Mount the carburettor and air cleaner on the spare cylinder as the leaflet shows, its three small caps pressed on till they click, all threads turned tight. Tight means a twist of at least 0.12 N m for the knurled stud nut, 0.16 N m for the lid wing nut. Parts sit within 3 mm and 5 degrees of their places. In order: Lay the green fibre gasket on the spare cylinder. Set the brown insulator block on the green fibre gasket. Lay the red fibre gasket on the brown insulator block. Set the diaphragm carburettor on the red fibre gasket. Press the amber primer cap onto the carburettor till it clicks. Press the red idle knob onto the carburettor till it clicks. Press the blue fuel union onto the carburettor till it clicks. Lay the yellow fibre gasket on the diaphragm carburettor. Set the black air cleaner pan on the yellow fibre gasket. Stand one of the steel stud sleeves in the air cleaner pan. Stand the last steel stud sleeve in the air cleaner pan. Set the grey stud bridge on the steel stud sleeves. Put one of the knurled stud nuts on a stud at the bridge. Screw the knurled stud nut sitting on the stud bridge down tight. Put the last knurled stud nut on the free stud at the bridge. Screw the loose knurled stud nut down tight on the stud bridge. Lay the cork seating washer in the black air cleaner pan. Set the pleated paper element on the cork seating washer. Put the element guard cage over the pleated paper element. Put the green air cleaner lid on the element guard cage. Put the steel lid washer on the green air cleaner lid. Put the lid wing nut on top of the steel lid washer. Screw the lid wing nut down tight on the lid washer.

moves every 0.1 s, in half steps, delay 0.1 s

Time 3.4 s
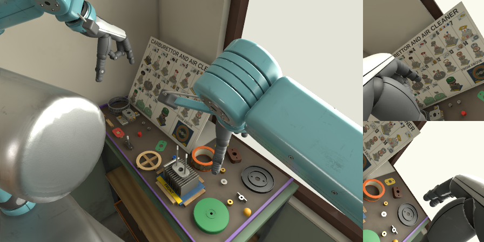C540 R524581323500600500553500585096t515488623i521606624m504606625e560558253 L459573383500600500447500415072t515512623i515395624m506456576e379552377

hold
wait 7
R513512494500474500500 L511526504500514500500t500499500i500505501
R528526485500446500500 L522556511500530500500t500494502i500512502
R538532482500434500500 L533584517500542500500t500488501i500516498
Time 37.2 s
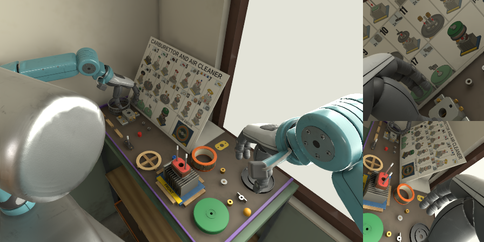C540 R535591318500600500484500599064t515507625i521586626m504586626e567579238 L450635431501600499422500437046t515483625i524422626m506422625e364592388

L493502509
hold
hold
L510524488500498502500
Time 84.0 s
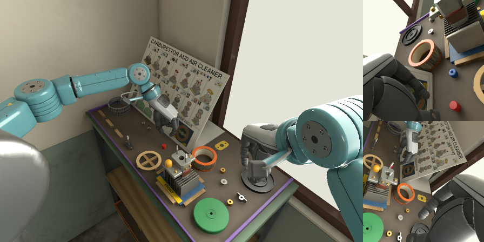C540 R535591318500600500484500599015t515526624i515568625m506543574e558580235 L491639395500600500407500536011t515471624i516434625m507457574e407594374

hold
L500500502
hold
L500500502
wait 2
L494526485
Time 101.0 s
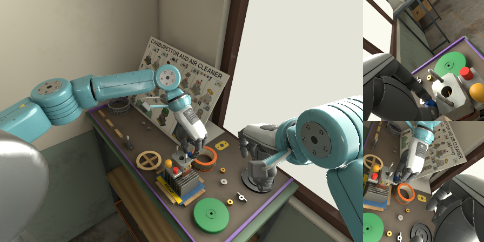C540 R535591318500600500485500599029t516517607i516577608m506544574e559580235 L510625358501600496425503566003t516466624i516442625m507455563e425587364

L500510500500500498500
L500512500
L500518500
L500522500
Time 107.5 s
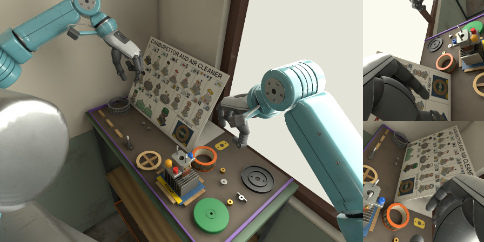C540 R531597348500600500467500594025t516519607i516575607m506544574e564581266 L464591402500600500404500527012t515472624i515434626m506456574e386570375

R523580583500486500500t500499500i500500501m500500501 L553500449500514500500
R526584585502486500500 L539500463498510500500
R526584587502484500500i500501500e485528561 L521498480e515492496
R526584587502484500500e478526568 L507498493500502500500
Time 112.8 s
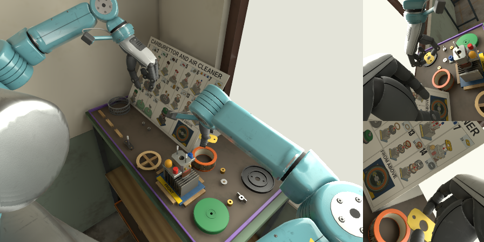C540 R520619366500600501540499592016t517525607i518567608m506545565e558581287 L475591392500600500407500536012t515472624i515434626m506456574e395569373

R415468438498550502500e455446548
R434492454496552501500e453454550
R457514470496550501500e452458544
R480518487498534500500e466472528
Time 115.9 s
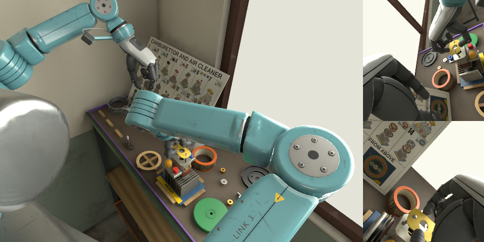C540 R503620354501600501578499563016t517525607i518567608m506545565e545566299 L475591392500600500407500536012t515472624i515434626m506456574e395569373

R500526500
R500516500
hold
hold
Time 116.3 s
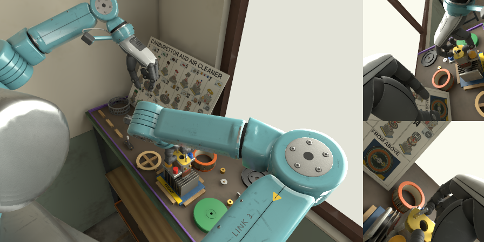C540 R503625354501600501578499563016t517525607i518567608m506545565e545568300 L475591392500600500407500536012t515472624i515434626m506456574e395569373

Rt500502499i500496498
Rt500501500i500499500
Rt500499500i500501500
Rt500498500i500502500
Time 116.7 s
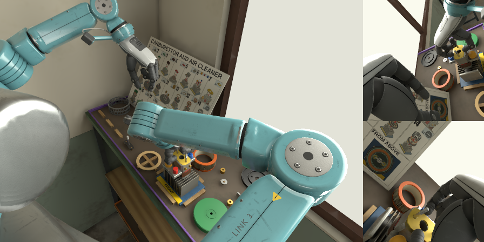C540 R503625354501600501577499563016t517525607i517567608m506545565e545568300 L475591392500600500407500536012t515472624i515434626m506456574e395569373

Rt500497500i500503500
Rt499494500i499507500m500499504
Rm500500506
Rt499497499m500499507
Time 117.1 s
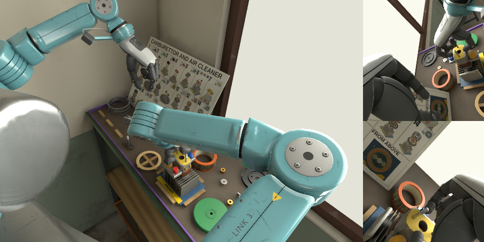C540 R503625354501600501577499563021t517522607i517571608m506544565e545568300 L475591392500600500407500536012t515472624i515434626m506456574e395569373

Rm500500505
Rm500499504
R500498500m500500502
R500486500
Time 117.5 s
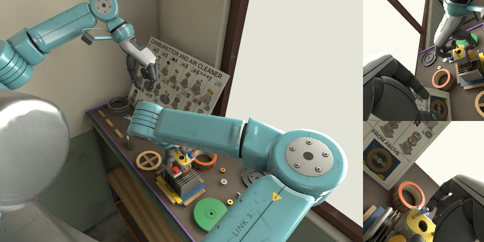C540 R503625354501600501577499563026t516519606i516575608m506544573e545568300 L475591392500600500407500536012t515472624i515434626m506456574e395569373

R500472500m500500501
R500466500
R500468500
R500480500
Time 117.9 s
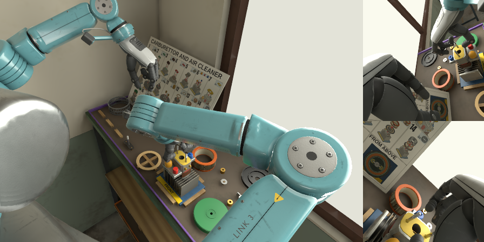C540 R503620354501600501577499563025t516519606i516575608m506543574e545566299 L475591392500600500407500536012t515472624i515434626m506456574e395569373

hold
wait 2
Rt500499502i500502501m500500501
Rt501491510i499515505m499505512
Rt501475514i501535506m498525533
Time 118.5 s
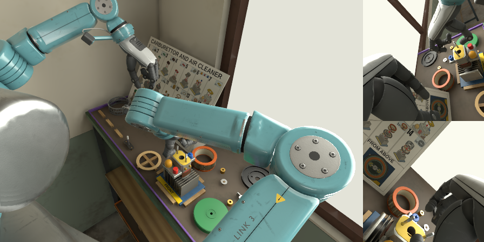C540 R503618354501600501577499563026t516518606i516575608m506543575e545565298 L475591392500600500407500536012t515472624i515434626m506456574e395569373

Rt500459507i503545500m498565538
Rt497456493i506539493m499578521
Rt497469487m500559502
Rt498485490m500528494
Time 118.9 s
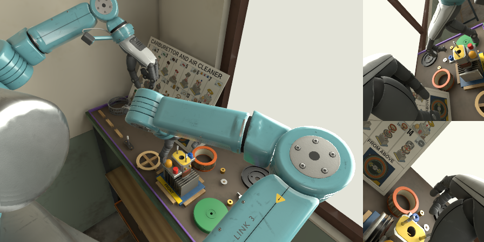C540 R503618354501600501577499563096t517480618i519621612m504598617e545565299 L475591392500600500407500536012t515472624i515434626m506456574e395569373

Rt500495495m500512495
Rt501498497
R512498500500496500500t501507506i500495505m500497504
R536498500500486500500t500512509i500490509m500489509e527506465
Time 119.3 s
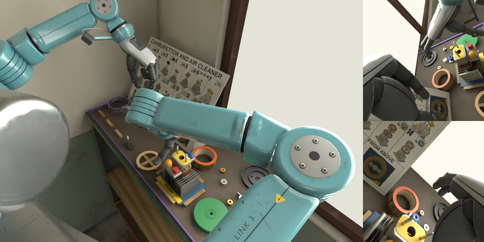C540 R503618354501600501577499563096t515465607i521629607m504629609e545565299 L475591392500600500407500536012t515472624i515434626m506456574e395569373

R565504500500480500500i500489509m500488509e549518440
R587516500500480500500t500509506i500488509m500488509e557534428
R600528502500484500500i500494504m500495503e555542424
R606534503502486500500t500503502i500494503m500495503
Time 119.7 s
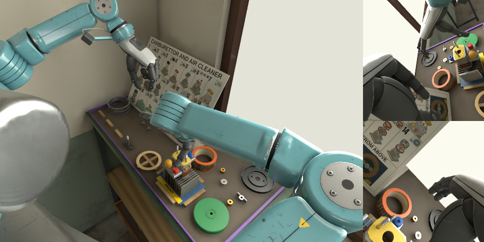C540 R516619354501600501569499572096t515476616i521618617m504617619e554569288 L475591392500600500407500536012t515472624i515434626m506456574e395569373

R608536503502488500500t500503502i500495503m500497502
R608536503500488500500t500503502i500498501m500499501
R608538503500486500500t500498499i500497502m500498501
R608538501502486498500t500496497i500499500
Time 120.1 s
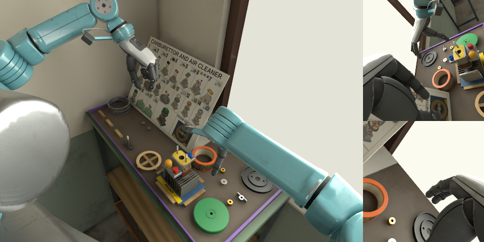C540 R539627355500600501561499579096t515481620i521612621m504613622e563580272 L475591392500600500407500536012t515472624i515434626m506456574e395569373

R604540502502488498500t500502500i500501500m500499500e511528456
R598540503500486500500t500507503i500499500m500499500e507522467
R582538503500484500500t500510504i500497501m500499500e504518477
R561534500502482498500
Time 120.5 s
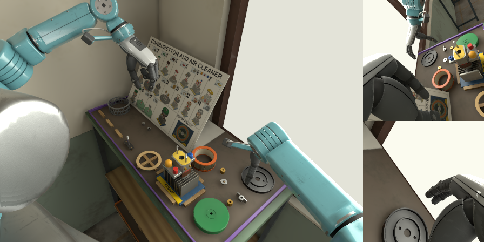C540 R561635356500600501553499585096t515482619i521612621m504611622e566586263 L475591392500600500407500536012t515472624i515434626m506456574e395569373

R536524500502486498500t500498499i500501500m500500501
R514512500t500498499i500501499m500501500
R502502500500498500500t500501500i500499500m500499500
R500500500t500497500i500501500m500501500
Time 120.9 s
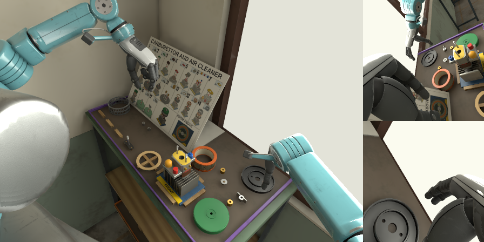C540 R570641356501600502544498590096t515485621i521610621m504611623e566589261 L475591392500600500407500536012t515472624i515434626m506456574e395569373

Rm500501500
Rm500501500
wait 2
R498500500
hold
R498500500
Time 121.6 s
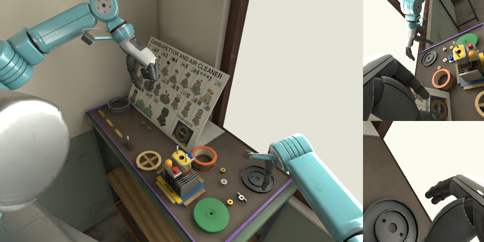C540 R570641356501600501544498590096t515482621i521611621m504612622e566589261 L475591392500600500407500536012t515472624i515434626m506456574e395569373

hold
hold
R487526506
R476550512
R480554511
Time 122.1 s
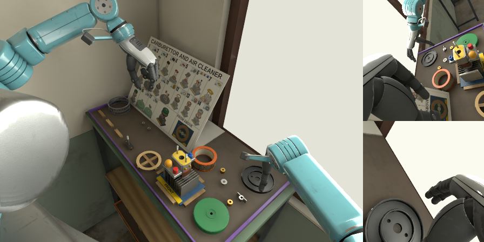C540 R568644357501600501544499590096t515482621i521611621m504612622e566589261 L475591392500600500407500536012t515472624i515434626m506456574e395569373

R487544506
R492526501
hold
hold
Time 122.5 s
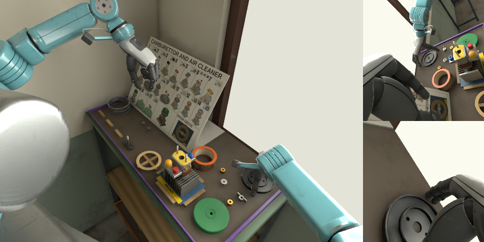C540 R565652358501600501544498590096t515482621i521611621m504612622e566592264 L475591392500600500407500536012t515472624i515434626m506456574e395569373

Rt500504502i500497502m500497502
Rt500508503i500495503m500495503
Ri500493503m500495503
Rt500506502i500493502m500494501
Rm500493500
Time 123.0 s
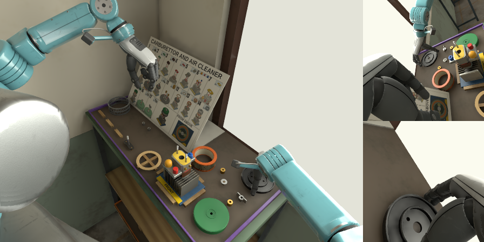C540 R565652358501600502544498590096t515488623i521606624m504608625e566592264 L475591392500600500407500536012t515472624i515434626m506456574e395569373

Rt500499499i500502499m500494500
Ri500503499m500494500
Rt500503501i500494502m500498501
Rt500510503i500489503m500496501
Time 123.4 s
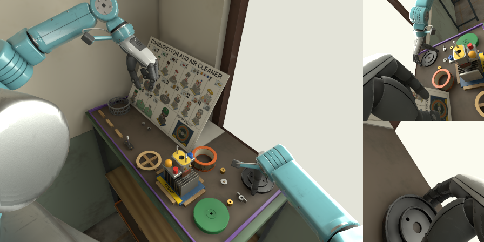C540 R565652358501600502544498590096t515488623i521606624m504604625e566592264 L475591392500600500407500536012t515472624i515434626m506456574e395569373

Rt500517504i499485503m500495501
Rt500518504m500494501
hold
hold
R500474500500502500500 Lt500499500i500502499
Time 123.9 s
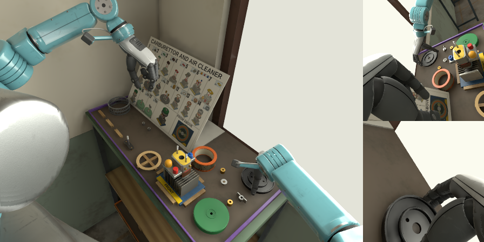C540 R565652358501600502544498590096t515489623i521602625m504602625e566592264 L475591392500600500407500536012t515472624i515434626m506456574e395569373

R496444501500506500500
R484414501502512500500e496464503
R469400499500516500500
R447400498500518498500
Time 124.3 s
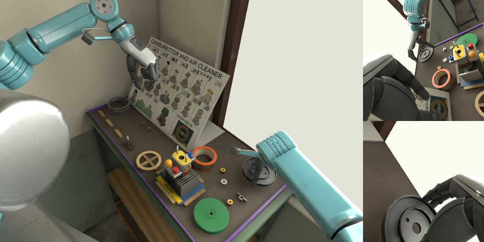C540 R563638358501600502550498587096t515489623i521602625m504602626e566588264 L475591392500600500407500536010t515471624i515436625m506456574e395569373

R428408495500518498500
R414422493500518500500
R402434493498518500500e479452548
R392448495498516500500e472446555
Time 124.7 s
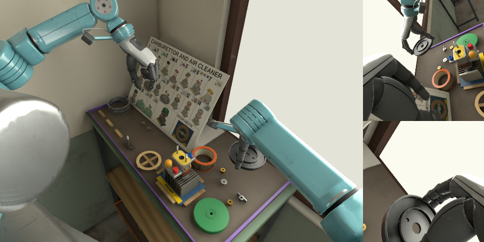C540 R547620357502600502561497579096t515489623i521602625m504602626e564580269 L475591392500600500407500536010t515471624i515436625m506456574e395569373

R388458494500512500500e467448558
R386468494500512500500e463454563
R386470494498512500500e452452570
R389478491498512500500e446452567
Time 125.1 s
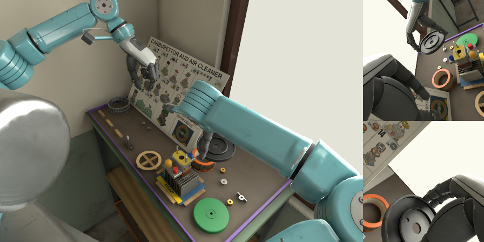C540 R523611355502600502569497572096t515489623i521602625m504602626e557569281 L475591392500600500407500536010t515471624i515436625m506456574e395569373

R400490494500514500500e441458564
R428508495500516500500
R457518497500514500500
R482516499500508500500
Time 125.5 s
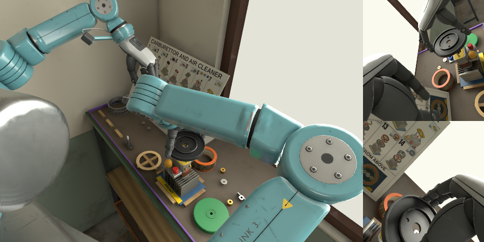C540 R504610354503600502576497564096t515489623i521602625m504602626e545560294 L475591392500600500407500536010t515471624i515436625m506456574e395569373

hold
hold
hold
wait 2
R502500500
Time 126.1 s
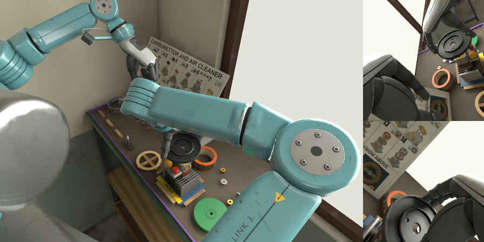C540 R503612353503600501578497563096t515489623i521602625m504602626e543560297 L475591392500600500407500536010t515471624i515436625m506456574e395569373

hold
hold
hold
R500502502496500503500
R500504502494500503500
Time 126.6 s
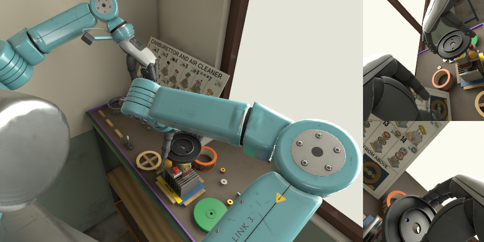C540 R503612353503600501578497563096t515489623i521602625m504602626e543560297 L475591392500600500407500536010t515471624i515436625m506456574e395569373

R500506502
R498508500498500500500
R500510500
R500510500
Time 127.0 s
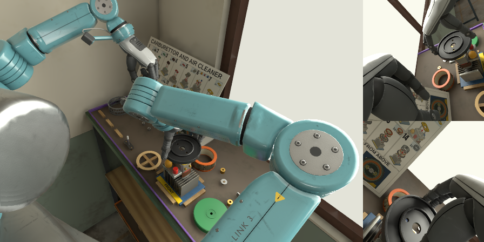C540 R503613354502600499578499563096t515489623i521602625m504602626e543561297 L475591392500600500407500536010t515471624i515436625m506456574e395569373

hold
hold
hold
R500514500
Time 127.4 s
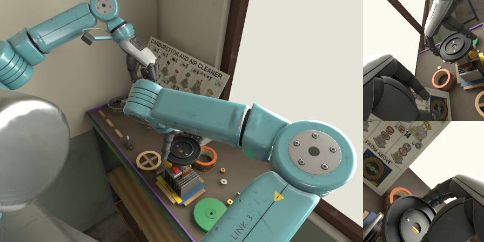C540 R503614354502600499578500563096t515489623i521602625m504602626e543562298 L475591392500600500407500536010t515471624i515436625m506456574e395569373

R500528500
R500532500
R500526500
R500514500
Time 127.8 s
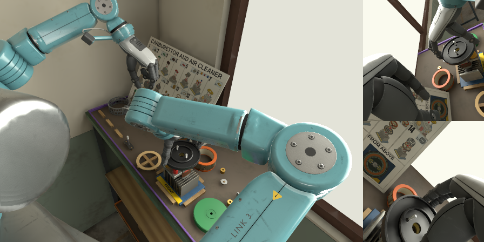C540 R503620354502600499578500563096t515489623i521602625m504602626e544564299 L475591392500600500407500536010t515471624i515436625m506456574e395569373

hold
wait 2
R500500500t500509502i500494501m500498500
Rt500501500i500499500m500499500
Rt500499499i500501500m500501500
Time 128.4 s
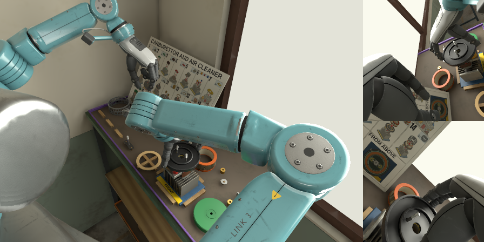C540 R503621354502600499578500563096t515489623i521602625m504602625e544565299 L475591392500600500407500536010t515471624i515436625m506456574e395569373

Rt500499499i500502500m500502500
Rt500498499m500503500
Rt500497499i500502500m500503500
Rt500494497i500507497m500507498
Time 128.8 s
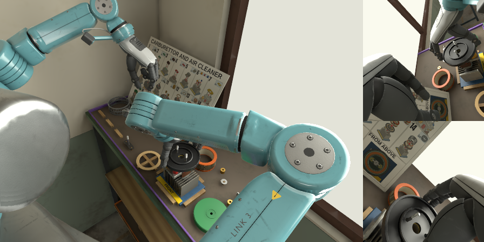C540 R503621354502600499578500563096t515487622i521604624m504605625e544565299 L475591392500600500407500536010t515471624i515436625m506456574e395569373

Rt500496498m500506497
Rt500499499
hold
R504492497500490500500 L499512506
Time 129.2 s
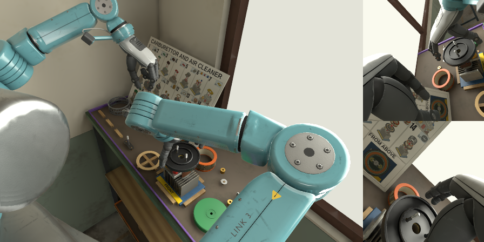C540 R503621354502600499578500563096t515483620i521611622m504611623e544565299 L475591392500600500407500536010t515471624i515436625m506456574e395569373

R507474493500472500500 L499532516500496498500
R521458476500454502500t500499500 L499554531500494498500
R539448455500444502500e564508393 L498572541500492498500
R557446436500442502500 L499584545499492496500
